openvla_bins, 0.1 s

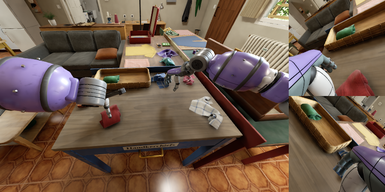R 155 -60 569, 0 71 71, -50 -62 61, 52, tips 15 13 124, 21 80 125, 4 81 125, -13 81 121. L -189 54 470, -2 68 73, 54 63 -57, 96, tips 15 10 124, 21 -103 125, 4 -104 126, -13 -104 122. Base. Head -5 45. Camera 1267, 0 -71 -71

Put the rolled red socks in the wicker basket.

128 128 128 128 128 128 140 128 128 128 128 128 128 128 128 128 128 128 128 128 132 131 128 129 129 255 128 128 128 128 128 128 128 128 128 128 128 128 128 128 128 128 128
